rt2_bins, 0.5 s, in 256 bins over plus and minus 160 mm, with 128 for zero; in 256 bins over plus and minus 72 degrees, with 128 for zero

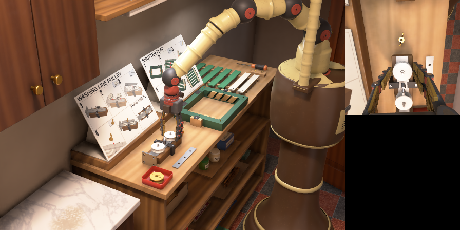R 351 666 64, 0 0 -100, -98 -22 0, 65. Base. Camera -840 1986 1148, 58 -65 -49, -74 -67 1

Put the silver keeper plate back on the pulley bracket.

0 127 129 143 128 128 128 130 128 128 128
